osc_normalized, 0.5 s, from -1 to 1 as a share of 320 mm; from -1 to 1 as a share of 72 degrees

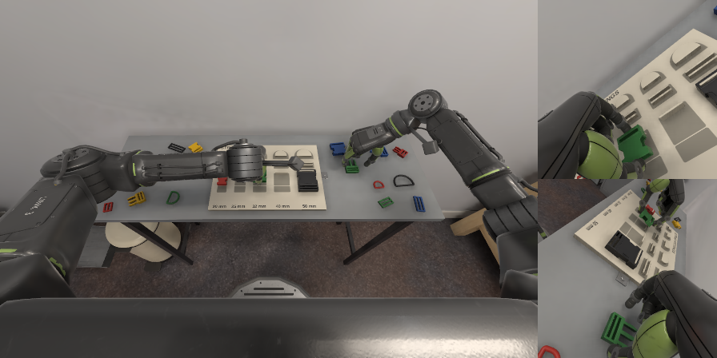R 485 -267 40, 0 0 -100, -2 100 0, 33, tips 15 14 124, 15 80 125, 6 44 74, -10 40 66, -22 39 60. L 443 27 45, 0 0 -100, -100 1 0, 21, tips 16 -22 124, 16 -71 125, 6 -45 63, -10 -43 56, -22 -42 51. Base. Head 0 57. Camera 93 -1 570, 54 0 -84, 0 -100 0

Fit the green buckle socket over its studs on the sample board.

[0.000, 0.000, 0.000, 0.000, 0.000, 0.000, 0.30, 0.000, 0.000, 0.000, 0.000, 0.000, 0.000, 0.000, 0.000, 0.000, 0.000, 0.000, 0.000, 0.000, 0.000, 0.000, 0.006, 0.001, -0.011, 0.008, -0.013, 0.007, 0.87, 0.000, 0.000, 0.000, 0.000, 0.000, 0.000, 0.000, 0.000, 0.000, 0.000, 0.000, 0.000, 0.000, 0.000, 0.000, 0.000, 0.000, 0.000, 0.000, 0.000]
